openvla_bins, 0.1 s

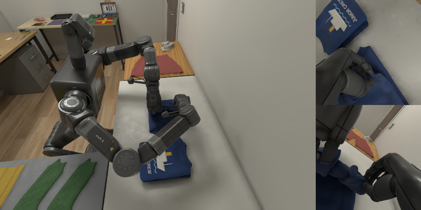R 107 4 829, -2 29 96, -7 -95 29, 2, tips 15 41 122, 21 58 124, 4 59 124, -12 54 122, -28 57 110. L -37 13 824, -1 29 96, -7 -95 29, 2, tips 15 -41 122, 21 -57 125, 4 -58 124, -12 -54 122, -28 -56 109. Base. Camera 709, -2 -70 -72

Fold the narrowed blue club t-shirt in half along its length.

128 133 129 130 127 129 0 128 128 128 128 128 128 128 128 128 128 128 128 128 128 128 128 134 129 130 128 128 0 128 128 128 128 128 128 128 128 128 128 128 128 128 128 128 128 128 128
